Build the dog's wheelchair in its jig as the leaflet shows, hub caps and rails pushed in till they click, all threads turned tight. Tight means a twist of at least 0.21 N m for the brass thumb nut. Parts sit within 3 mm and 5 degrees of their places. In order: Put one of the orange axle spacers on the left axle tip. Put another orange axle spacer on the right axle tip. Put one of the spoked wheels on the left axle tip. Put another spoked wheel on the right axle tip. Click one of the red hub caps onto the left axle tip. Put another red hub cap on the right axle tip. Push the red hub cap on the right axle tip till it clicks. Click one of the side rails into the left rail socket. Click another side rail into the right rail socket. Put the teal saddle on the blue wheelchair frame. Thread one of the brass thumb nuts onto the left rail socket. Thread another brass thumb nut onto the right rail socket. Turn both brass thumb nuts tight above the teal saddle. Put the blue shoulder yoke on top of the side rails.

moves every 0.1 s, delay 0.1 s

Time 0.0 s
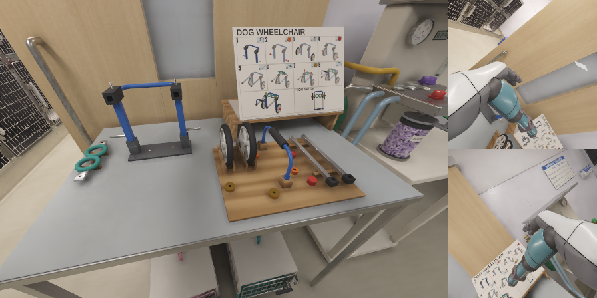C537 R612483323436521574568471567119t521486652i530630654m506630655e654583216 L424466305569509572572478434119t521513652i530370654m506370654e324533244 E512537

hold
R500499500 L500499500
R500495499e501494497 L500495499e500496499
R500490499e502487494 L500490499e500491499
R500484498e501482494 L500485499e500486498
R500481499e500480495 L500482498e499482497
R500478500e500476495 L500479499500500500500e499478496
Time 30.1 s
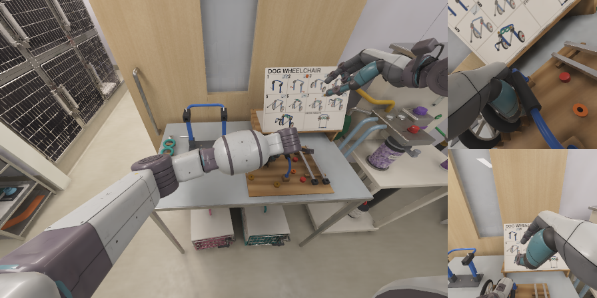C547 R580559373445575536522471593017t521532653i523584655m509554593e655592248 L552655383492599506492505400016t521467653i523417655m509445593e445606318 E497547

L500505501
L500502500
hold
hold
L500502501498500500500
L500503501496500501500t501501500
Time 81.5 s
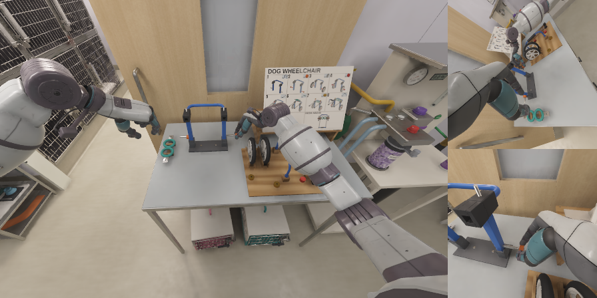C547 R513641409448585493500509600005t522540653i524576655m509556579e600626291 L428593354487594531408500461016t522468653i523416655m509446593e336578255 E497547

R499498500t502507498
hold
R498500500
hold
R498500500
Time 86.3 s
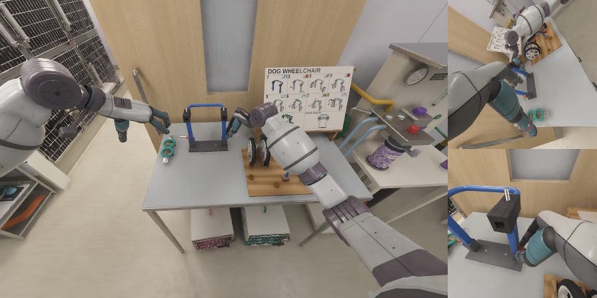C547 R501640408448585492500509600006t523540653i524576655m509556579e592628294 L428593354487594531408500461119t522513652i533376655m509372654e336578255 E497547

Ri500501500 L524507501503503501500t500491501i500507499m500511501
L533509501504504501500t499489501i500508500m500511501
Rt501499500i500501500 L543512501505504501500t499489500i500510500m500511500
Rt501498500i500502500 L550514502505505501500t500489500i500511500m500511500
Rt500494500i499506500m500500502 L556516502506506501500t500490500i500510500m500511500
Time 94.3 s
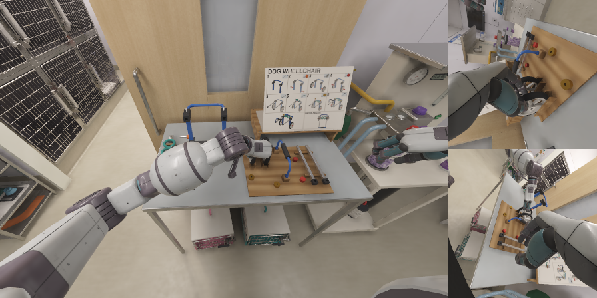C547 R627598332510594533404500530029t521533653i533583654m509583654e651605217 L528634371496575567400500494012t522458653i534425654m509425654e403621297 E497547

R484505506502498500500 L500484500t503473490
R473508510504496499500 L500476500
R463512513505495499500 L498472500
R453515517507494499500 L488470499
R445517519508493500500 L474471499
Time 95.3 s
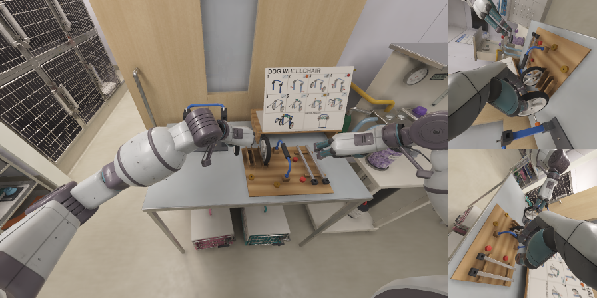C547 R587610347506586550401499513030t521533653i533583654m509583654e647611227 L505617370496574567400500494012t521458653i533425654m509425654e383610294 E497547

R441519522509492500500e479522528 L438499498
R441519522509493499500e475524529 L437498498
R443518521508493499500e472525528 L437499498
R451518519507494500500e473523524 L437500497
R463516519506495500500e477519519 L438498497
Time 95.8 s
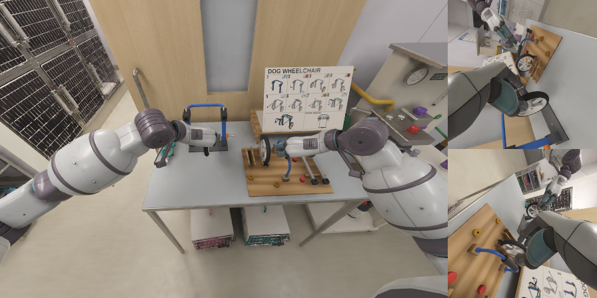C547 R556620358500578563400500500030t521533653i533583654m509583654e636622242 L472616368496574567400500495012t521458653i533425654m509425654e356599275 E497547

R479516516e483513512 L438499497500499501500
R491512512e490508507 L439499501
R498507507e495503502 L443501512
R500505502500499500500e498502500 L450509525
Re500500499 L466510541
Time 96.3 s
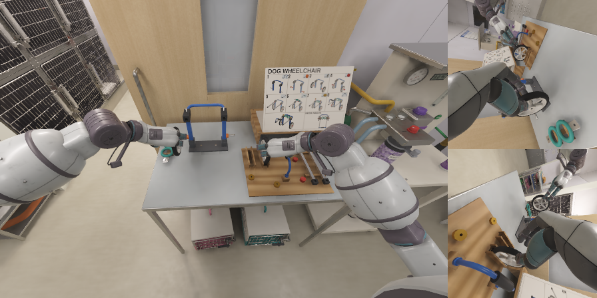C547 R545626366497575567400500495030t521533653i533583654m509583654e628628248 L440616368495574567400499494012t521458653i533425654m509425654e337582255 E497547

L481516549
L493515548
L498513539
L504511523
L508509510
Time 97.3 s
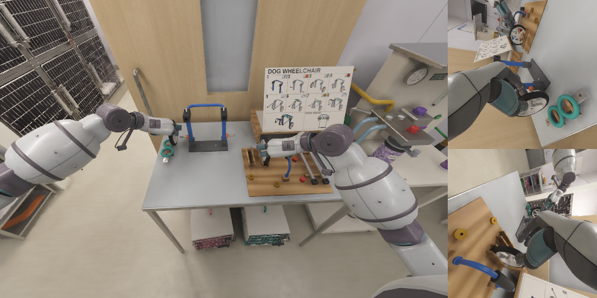C547 R545626366497574567400500495030t521533653i533583654m509583654e628628248 L431625393495574567400499494012t521458653i533425654m509425654e345588267 E497547

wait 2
L502504501
L503509501500501500500
L504513501
L504513501500501500500
L505512500500501500500
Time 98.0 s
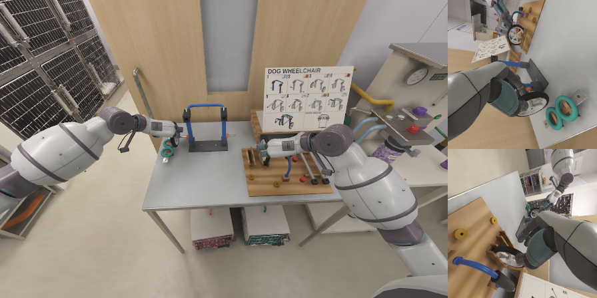C547 R545626366497574567400500495030t521533653i533583654m509583654e628628248 L433629393496574567400499495012t521458653i533425654m509425654e346590267 E497547

L504510500500501500500
L502506500
Lt502473490
hold
hold
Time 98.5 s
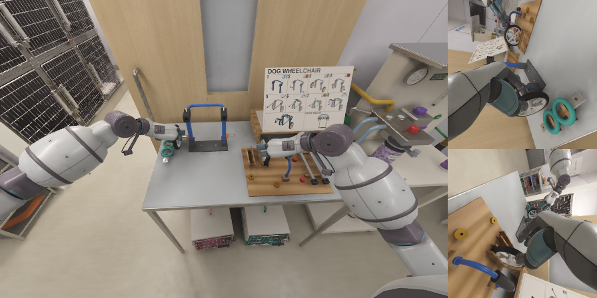C547 R545626366497574567400500495030t521533653i533583654m509583654e628628248 L434633394496575567400499496012t521457653i533425654m509425654e347592267 E497547

hold
L500500500
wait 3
L502500500
L503499500501500499500
L505499500
L505500500
L506500500
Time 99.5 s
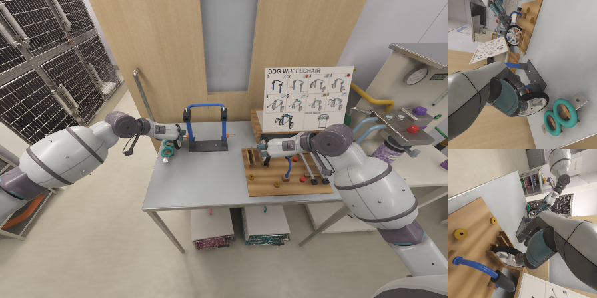C547 R545626366497574567400500495030t521533653i533583654m509583654e628628248 L435633394497574567400500496012t521457653i533425654m509425654e347592267 E497547

L506500500
L506499500
L506500500
L506500500
L505500500
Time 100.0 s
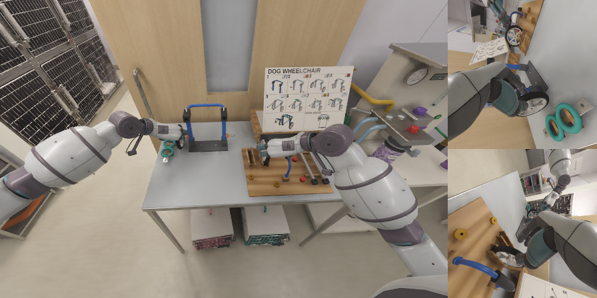C547 R545626366497574567400500495030t521533653i533583654m509583654e628628248 L439633394497574567400500496012t521457653i533425654m509425654e349594269 E497547

L505499500
L505500500
L506500500
L506500500
L506499500
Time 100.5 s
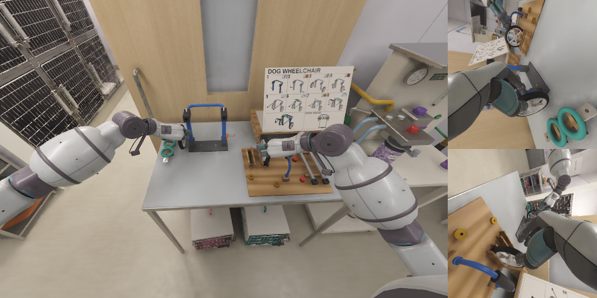C547 R545626366497574567400500495030t521533653i533583654m509583654e628628248 L441633394497574567400500496012t521457653i533425654m509425654e350595270 E497547

L506500500
L506500500
L504500500
hold
hold
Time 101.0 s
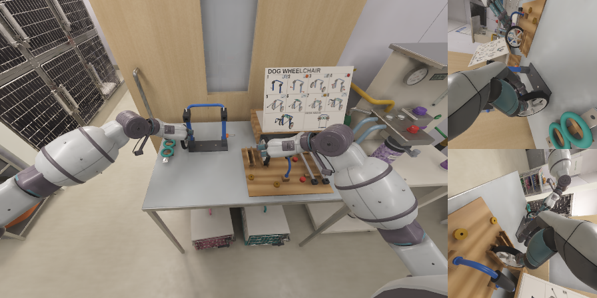C547 R545626366497574567400500495030t521533653i533583654m509583654e628628248 L444633394497574567400500496012t521457653i533425654m509425654e351595271 E497547

hold
hold
hold
hold
hold
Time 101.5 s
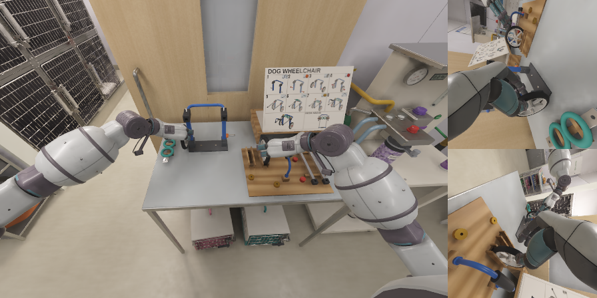C547 R545626366497574567400500495030t521533653i533583654m509583654e628628248 L444633394497574567400500496012t521457653i533425654m509425654e351595271 E497547

hold
R500504504 Lt502476492i499512496m499512495
R500508507 Lt501489497i500505499m500506498
R501512510 Lt500501500i499500500m501500500
R501512511 Li499499500m500499500
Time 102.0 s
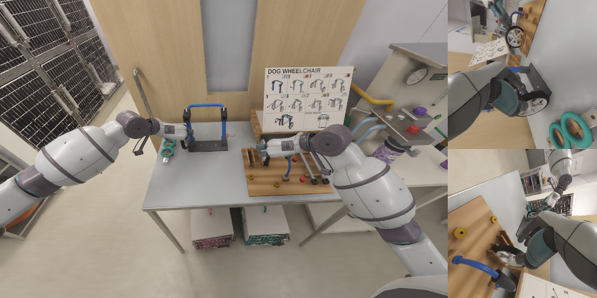C547 R545629368497574567400500495030t521533653i533583654m509583654e627629249 L444633394497574567400500496013t521458653i534424655m509425654e351595271 E497547

R500511510
R499508507 Lt500500499i500499500m499499500
R500504504 Lt500501500i500498500m500498500
R500501501 Lt500506500i500494500m500494500
Lt500510500i501491500m500492500
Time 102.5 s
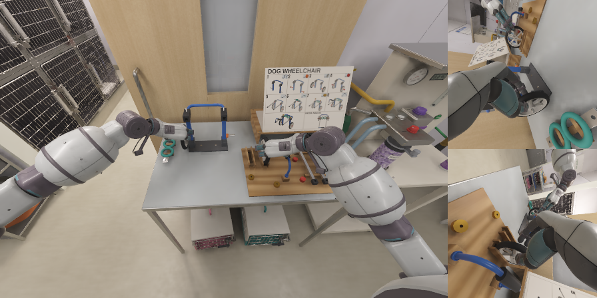C547 R545633372497574567400500495030t521533653i533583654m509583654e625630250 L444633394497574567400500496017t521460653i533423655m509423655e351595271 E497547

Lt500508500i501494500m500494500
hold
hold
hold
hold
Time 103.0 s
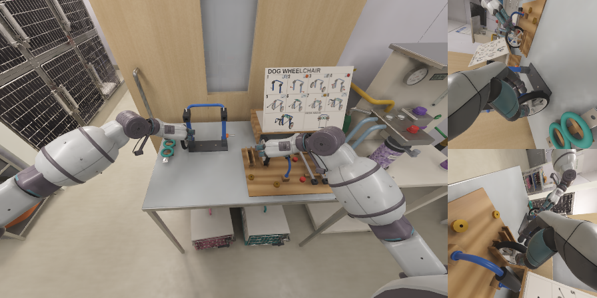C547 R545633372497574567400500495030t521533653i533583654m509583654e625630250 L444633394497574567400500496034t521469653i534415655m509415655e351595271 E497547

hold
hold
hold
hold
hold
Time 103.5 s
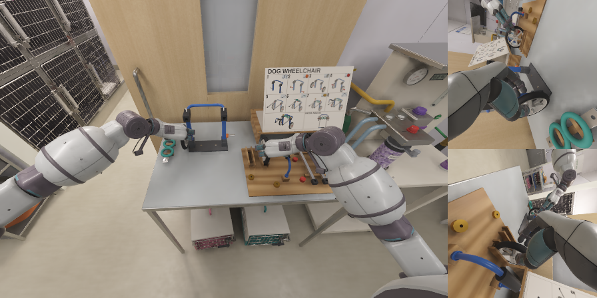C547 R545633372497574567400500495030t521533653i533583654m509583654e625630250 L444633394497574567400500496034t521469653i534415655m509415655e351595271 E497547

hold
hold
Rt500501500i500499500m500499500 L500495495
Rt500504500i500496500m500496500 L501489489499500500500
L501482483498499500500
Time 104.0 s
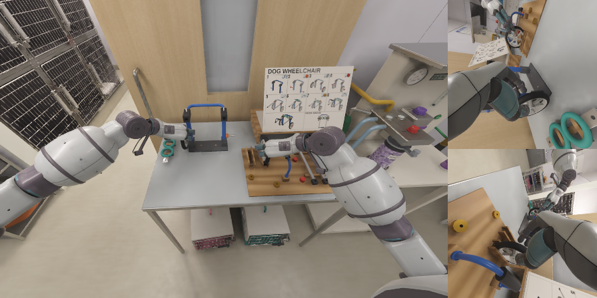C547 R545633372497574567400500495029t521533653i533583654m509583654e625630250 L444632393497574567400500496034t521469653i534415655m509415655e351595271 E497547

Rt500504500i500496500m500496500 L500477478497497500500
Rt500503500i500496500m500496500 L493470472494494499500
Rt500503500i500496500m500496500 L487464467491491498500
Rt500503500i500496500m500495500 L481460463488489497500
Rt500504500i500495500m500495500 L479458462486488497500
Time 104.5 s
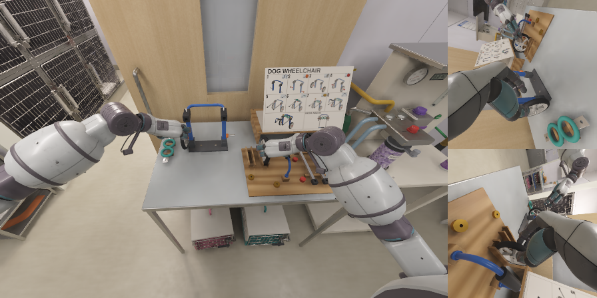C547 R545633372497574567400500495017t521539653i533576654m509576654e625630250 L441619380493579561401501488034t521469653i534415655m509415655e344588266 E497547

Rt500499500i500498500m500501500 L479458462486488497500
R500499500t501510497i499496498m499496498 L480460464486488497500
R500493500t502521493i498492497m499491496 L482465468488490497500e485471485
R500485501t503529489i498488495m499487494 L485471474490492498500e488475488
R500477502t503527490 L488479482493494499500
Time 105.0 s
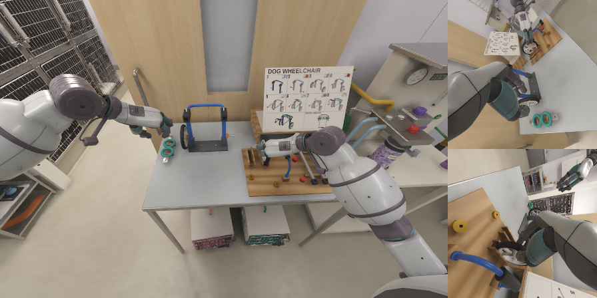C547 R545632372497574567400500495013t522540653i533574654m509574654e626630251 L431599360487591540406501467034t521469653i534415655m509415655e335573257 E497547

R500472504i498487495m499487494 L492486488495496499500
R497466511e498493525 L496493494497498499500
R492461520
R482463531
R473472538
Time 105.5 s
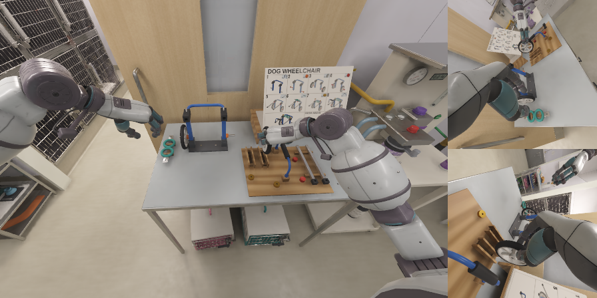C547 R544616376496574567400500495012t522541652i533574654m509574654e625626262 L428592354487594532408500461034t521469653i534415655m509415655e332568254 E497547

R467496537
R466520532e467512524
R469538524501500501500
R474544519
R478540514
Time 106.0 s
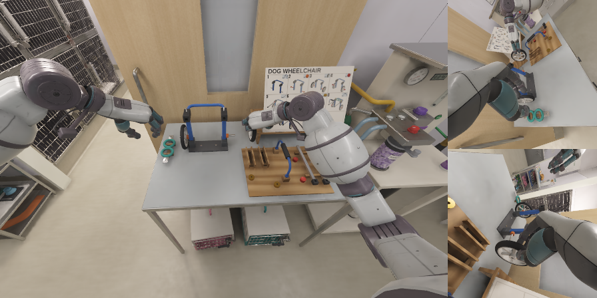C547 R528617393496575566400500495012t522541652i533574654m509574654e611627280 L428593354487594531408500461034t521469653i534415655m509415655e333568253 E497547

R481532510
R483520505
R485510501
R491503499
hold
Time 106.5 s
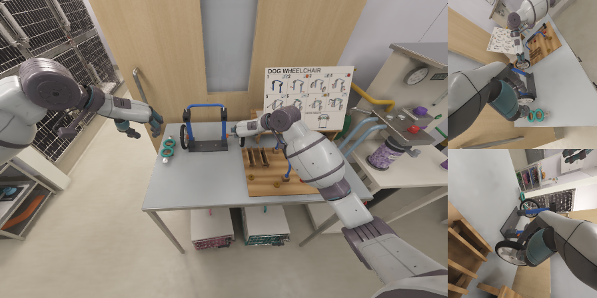C547 R518631398496574567400500495012t522541652i533574654m509574654e602632281 L428592354487594532408500461034t521469653i534415655m509415655e333568254 E497547

hold
hold
Rt502526491
hold
hold
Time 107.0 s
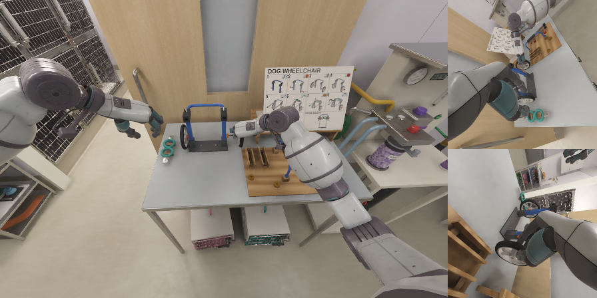C547 R518631398496574567400499495012t522541652i533574654m509574654e602632280 L428592354487594532408500461034t521469653i534415655m509415655e332568254 E497547

R499500500
R497500500500499500500
R495501501500498500500
R494501501500498500500
R494501501
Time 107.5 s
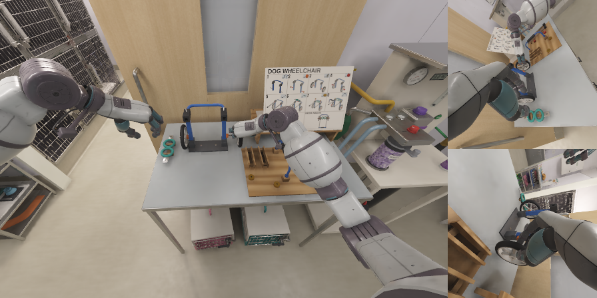C547 R516631398495574567400500493012t521541653i533574654m509574654e602632281 L428592354487594532408500461034t521469653i534415655m509415655e332568254 E497547

R494500500500499500500
R494499500e494503501
R494499499
R494500499
R494500500
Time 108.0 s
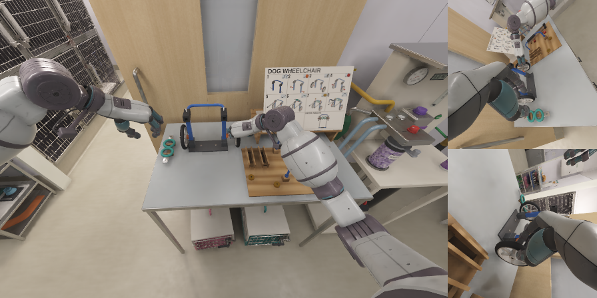C547 R513631398494574567400500492012t521541653i533574654m509574654e599633282 L428592354487594532408500461034t521469653i534415655m509415655e332568254 E497547

R494500500
R502500500
hold
hold
hold
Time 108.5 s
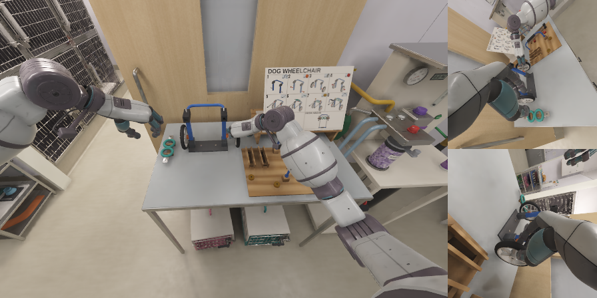C547 R513631398494574567400500492012t521542652i533574654m509574654e599633282 L428592354487594532408500461034t521469653i534415655m509415655e332568254 E497547

hold
hold
hold
hold
R502501501
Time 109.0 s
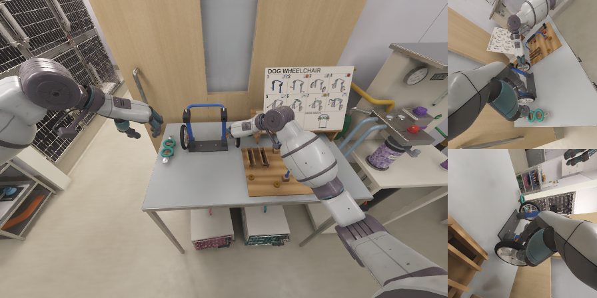C547 R513631398494574567400500492012t521542652i533574654m509574654e599633282 L428592354487594532408500461034t521469653i534415655m509415655e332568254 E497547

R504501501
hold
Rt501526491m499486493
hold
hold
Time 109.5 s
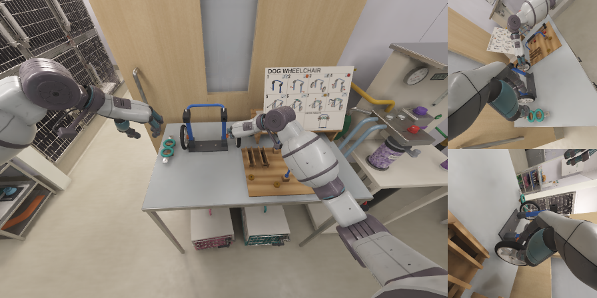C547 R514632399494574567400500492012t521542653i533574654m509574654e600633282 L428592354487594532408500461034t521469653i534415655m509415655e332568254 E497547

hold
R500499500500500501500
R499499500500499502500
R498499499
R497499499500500501500
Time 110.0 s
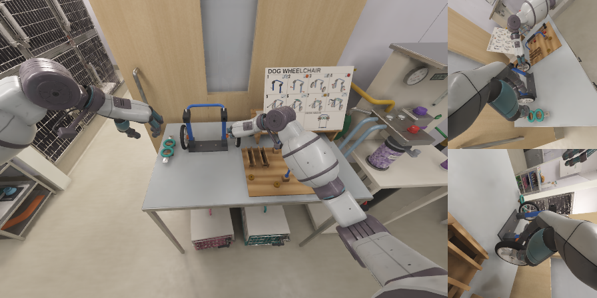C547 R514631398492574566400498491012t521542653i533574654m508574654e600633282 L428592354487594532408500461034t521469653i534415655m509415655e332568254 E497547

R495499500
R494500500
R494500500
R494500499
R494500500
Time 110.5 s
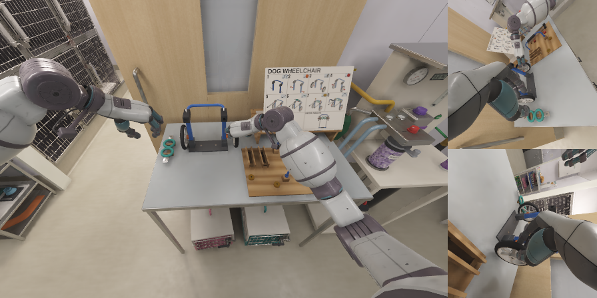C547 R511631398492574566400497491012t521542653i533574654m508574654e598633282 L428592354487594532408500461034t521469653i534415655m509415655e332568254 E497547

R494500500
R495500500
R495500500
R494499500
R494500500
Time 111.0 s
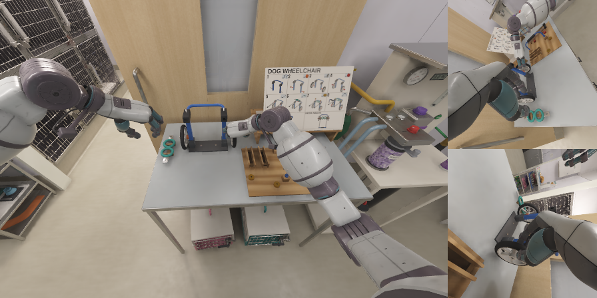C547 R508631398492574566400497491012t521542653i533574654m508574654e597633283 L428592354487594532408500461034t521469653i534415655m509415655e332568254 E497547

R494500499
R495500499
R495500500
R495500500
R496500499
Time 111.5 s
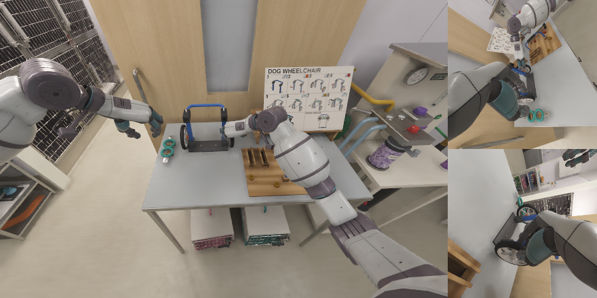C547 R506631398492574566400497491012t521542653i533574654m508574654e595634284 L428592354487594532408500461034t521469653i534415655m509415655e332568254 E497547

hold
R499500500
hold
hold
hold
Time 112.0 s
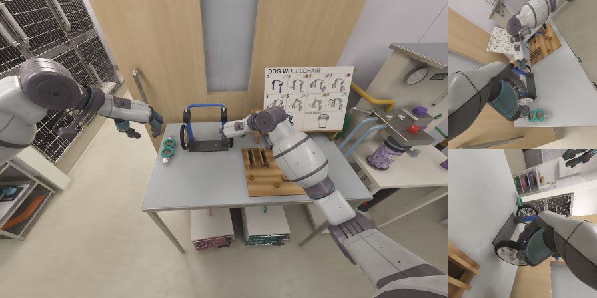C547 R505631398492574566400497492012t521542653i533574654m508574654e594634284 L428592354487594532408500461034t521469653i534415655m509415655e332568254 E497547

hold
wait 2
Lt500505502i499493502m500504497
Lt500518503i496479503m499520483
Lt500532501i493467501m499530460
Lt501536497i491466496m499522454
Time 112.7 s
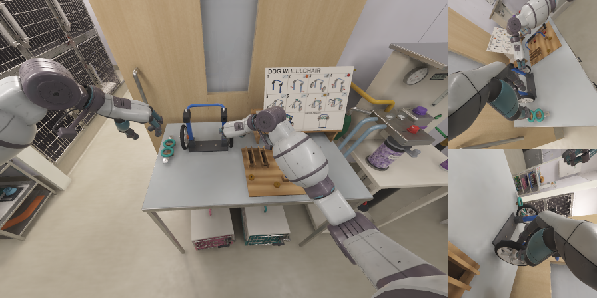C547 R505631398492574566400497492012t521542653i533574654m508574654e594634284 L428592354487594532408500461051t521487656i530394658m507436635e332568254 E497547

Lt501527496i493477495m501509460
Li495489497m501503481
Lm501502492
Lm500500496
hold
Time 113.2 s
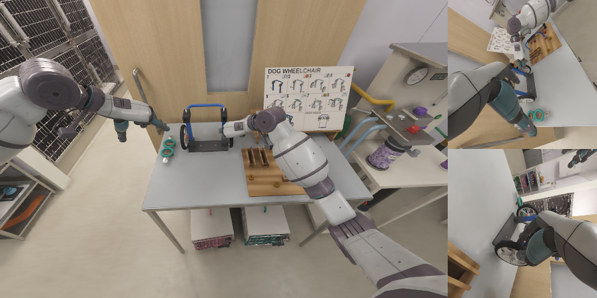C547 R505631398492574566400497492012t521542653i533574654m508574654e594634284 L428592354487594532408500461085t522514652i522371653m508447596e332568254 E497547

Lm500499498
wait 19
Rt502522492i499490497m500487494 L500498500t500494502i500507502
Rt501509498i500496499m500495498 L500496500500499500500t500491502i500510502
Rt500499500i499500500m499500500 L500495500t500488501i500512501
Ri499500500m499501500 L500495500t500489500i500511500
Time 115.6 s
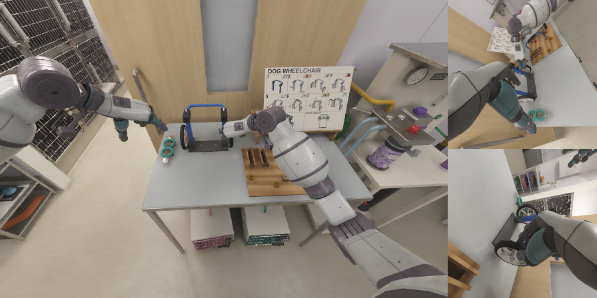C547 R505631398492574567400497491014t521540653i533575654m509575655e594634284 L428591354486594532408500460071t522505654i522382655m508446593e332567254 E497547

Ri500501500 L500493500500499499500t500490500i500510500
Rt500500499i500501500m500501500 L502490500499498499500t499491500i499510500
Rt500499500i500503500m500502500 L510481500499494499500t499490500i499510500
R500499500t500494500i500507500m500507500 L521475500499491498500t500490500i500511500
R501494495t500490500i501509500m500509500 L538486500498489498500t500491500i500511500
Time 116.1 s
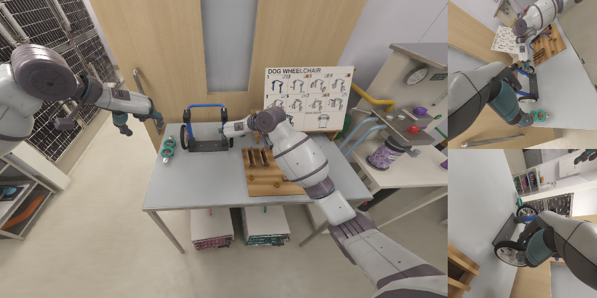C547 R505631398492574567400497491018t521538653i533577654m508577655e595634284 L431585354486594530411501455049t521491654i521396655m508446593e334567257 E497547

R504489490t500493500i501506500m501507500 L553503499498489498500t500491500i500511500
R512485484e510500493 L561515499498489498500t500491500i501511500
R521482481499501500500i500501500 L562518499499489498500t501491500i501506500
R535482478497503500500 L561519498499489498500t501490500i501506500
R548483476496504500500 L561520497499489498500t500495500i500501500
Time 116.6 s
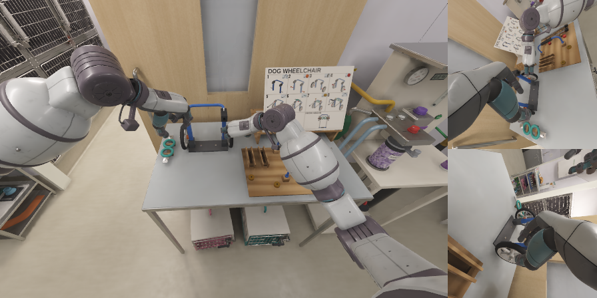C547 R513623389494575566400497493034t521530653i534585654m509585655e602633279 L461589353485596523423503436026t522475654i522411655m508446593e352580284 E497547

R556484475495504501500e540489475 L562520498499489498500t500495499i501509499m500500498
R558483475495504501500e540487473 L562520498499490498500t500499500i500502500m500500499
R559483475495504500500e540485472 L561520498499490498500t500497500i500501500m500500501
R559483474495504500500e540482471 L560521498499490498500t500492499i500506499m500500499
R558484474495504500500e539481469 L561521498499489498500t501482496i502517496m500500496
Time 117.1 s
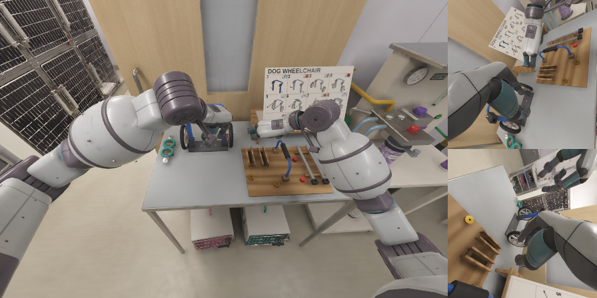C547 R540616377497580561400497500035t521530653i533585654m509585655e619628269 L490599353485597518436504424020t522471653i523415655m508446593e375591302 E497547

R558483474495505500500e537480468 L561520498499489498500t500499500i500501500m500500501
R559483474495505500500e535479467 L561520498499490498500i499492501m500500502
R559484474495504500500e532478466 L560521498499490498500t499509502
R559483475495504500500e529479466 L560521498499489498500
R559482475495504500500e524480466 L560520498499489498500e557497517
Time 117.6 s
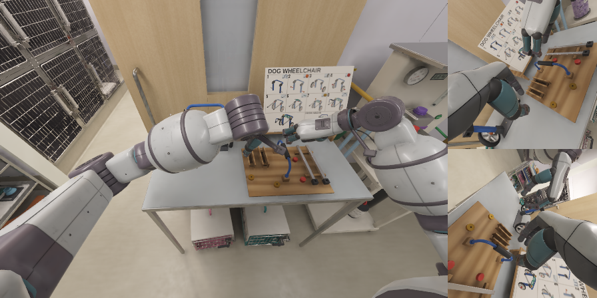C547 R570607363501584554400496508035t521530653i533585654m509585655e637618251 L522610352486598512452504412017t521468653i523416654m509446593e408601315 E497547

R559484474495505500500e520483467 L560522498499490498500e555493516
R559483474495505500500e516485469 L560519500500490498500e558499509
R558485474494505500500e512489472 L560522498499489498500e563510500
R559483475495504500500 L560520498499489498500e562506499
R559482475495504500500 L561520498499490497500e556485507
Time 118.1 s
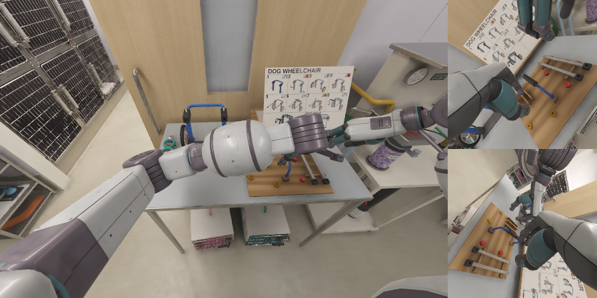C547 R603598348505589546401497516035t521530653i533585654m509585655e648609232 L557621351488599506473503404018t521469653i523415654m509446593e447602321 E497547

R559484474495505500500 L560522499499490498500e551465515
R559483475495505499500 L556522500500489498500e550457514
R559485475495505499500 L549527500499489497500e546465507
R560486475495505500500 L530533500499491497500e529487499
R558489476495504500500 L510536501499494498500e510507495
